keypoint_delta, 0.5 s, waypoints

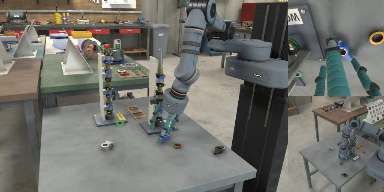R 74 497 925, -29 94 20, 78 35 -52, 78. Base. Camera 529, 0 34 94, 100 -1 0

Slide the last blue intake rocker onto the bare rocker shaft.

R508378499556501546493498502 B500500500
